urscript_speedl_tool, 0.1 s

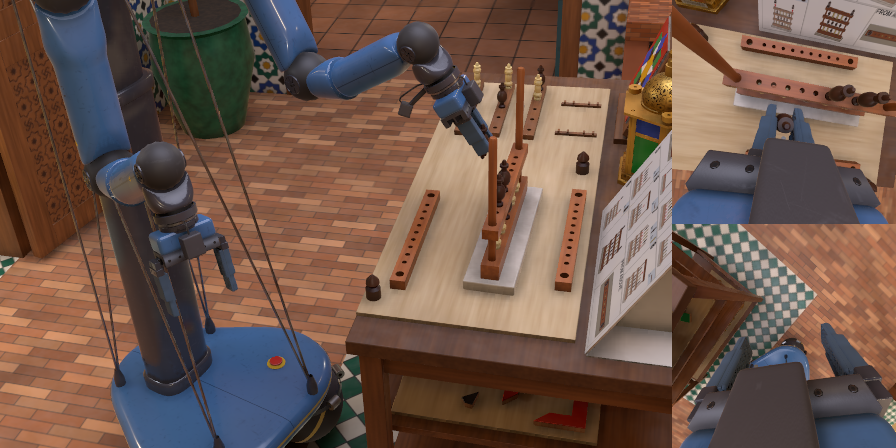R -296 922 1202, 16 96 -25, -84 0 -54, 94. L 199 857 1515, 50 85 -16, -31 0 -95, 21. Base. Camera 1890, -5 55 83, 100 8 0

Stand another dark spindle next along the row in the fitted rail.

speedl(in_tool([0.000, 0.000, 0.000, 0.00, 0.00, 0.00]), a=5) # right
rq_move(0) # right
speedl(in_tool([0.118, 0.074, 0.112, -0.05, 0.06, 0.01]), a=5) # left
rq_move(255) # left
set_base([0.000, 0.000, 0.00])
